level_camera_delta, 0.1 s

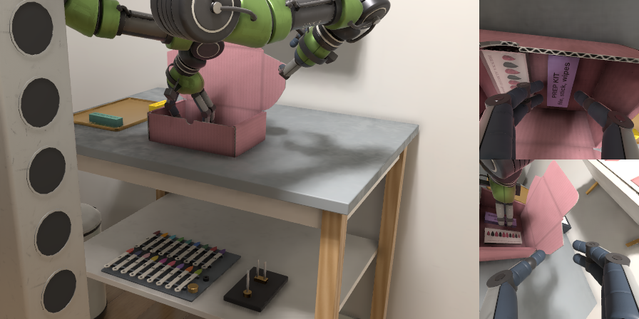R 113 194 1194, -30 35 89, 55 -70 46, 41, tips 0 -30 145, 12 29 147, -12 29 147. L -107 374 1293, 11 97 21, -88 0 47, 46, tips 0 32 145, 12 -32 147, -12 -32 147. Base. Camera 1170, 1 34 94, 100 -2 0

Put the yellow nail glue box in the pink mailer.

R500500500500500500501t500500500i500500500m500500500 L499457499500500500501t500500500i500500500m500500500 B500500500
